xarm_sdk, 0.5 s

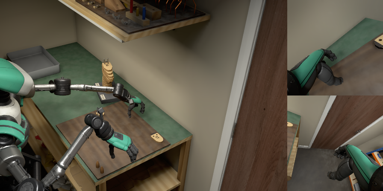R 522 -358 280, 1 0 -100, 98 -21 1, 61, tips 15 9 124, 21 85 126, 4 85 125, -12 86 122, -28 88 109. L 722 191 60, 3 0 -100, -94 -34 -3, 69, tips 15 -5 124, 24 -88 125, 7 -89 125, -10 -41 66, -21 -39 59. Base. Camera 313 -1330 1248, 24 80 -56, 96 -26 3
right.set_servo_cartesian([521.6, -357.9, 280.2, 179.2, 0.0, 77.6])
right.set_gripper_position(544)
right.move_thumb(15.1, 8.5, 124.4)
right.move_index(20.9, 84.7, 125.8)
right.move_middle(4.1, 85.1, 125.4)
right.move_ring(-12.4, 86.3, 121.7)
right.move_little(-27.5, 87.9, 109.1)
left.set_servo_cartesian([721.5, 190.9, 60.2, -178.5, -0.4, -70.1])
left.set_gripper_position(607)
left.move_thumb(14.7, -4.7, 124.2)
left.move_index(23.8, -88.0, 125.3)
left.move_middle(6.8, -88.6, 125.4)
left.move_ring(-10.2, -40.6, 65.6)
left.move_little(-21.3, -39.4, 59.0)
base.move(0.0, 0.0, 0.0)

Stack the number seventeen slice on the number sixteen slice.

right.set_servo_cartesian([523.7, -362.5, 277.6, 179.4, -0.3, 77.6])
right.set_gripper_position(550)
right.move_thumb(14.7, 7.8, 124.2)
right.move_index(20.9, 84.9, 125.8)
right.move_middle(4.1, 85.3, 125.4)
right.move_ring(-12.4, 86.1, 121.7)
right.move_little(-27.6, 88.2, 109.4)
left.set_servo_cartesian([723.2, 187.1, 59.8, -178.6, -0.2, -70.1])
left.move_thumb(14.8, -4.8, 124.3)
left.move_index(23.7, -88.0, 125.3)
left.move_middle(6.7, -88.8, 125.4)
left.move_ring(-10.2, -40.5, 65.7)
left.move_little(-21.7, -39.5, 58.4)
base.move(38.9, -102.5, 0.0)
